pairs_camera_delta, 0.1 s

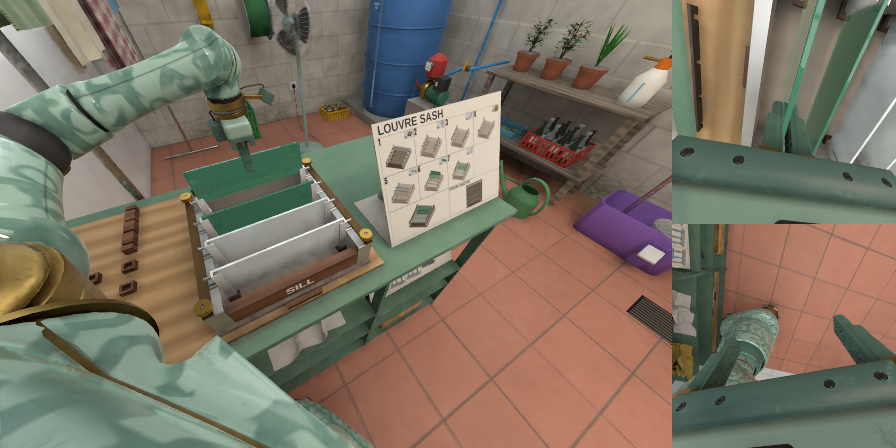R 455 145 118, 0 67 75, 85 39 -35, 110. L -209 -141 538, 1 66 75, 48 66 -58, 5. Base. Head 32 49. Camera 1243, 0 -66 -75

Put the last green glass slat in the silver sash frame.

R: position x=+0 y=+0 z=+0 | L: position x=-1 y=+11 z=+11 rotation rx=+0.0 ry=+0.0 rz=+0.1 grip=-5 | base forward=+0 left=+0 turn_left=+0.0
